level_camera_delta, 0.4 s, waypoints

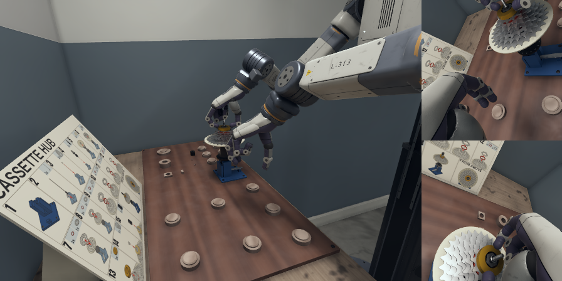R 35 211 683, 0 100 -1, -100 0 7, 20, tips 16 23 106, 17 71 107, 6 45 63, -10 41 57, -22 41 51. L 91 247 508, 0 100 0, 85 0 -53, 61, tips 15 -8 124, 24 -85 125, 6 -85 125, -10 -40 66, -21 -39 60. Base. Camera 1210, -2 34 94, 100 5 0

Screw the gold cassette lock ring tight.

R501502500501569499485t501505498i500495498m500500500r500502499l500500499 L500500500500500500499t500501500i500500500m500500500r500500499l499500499 B500500500
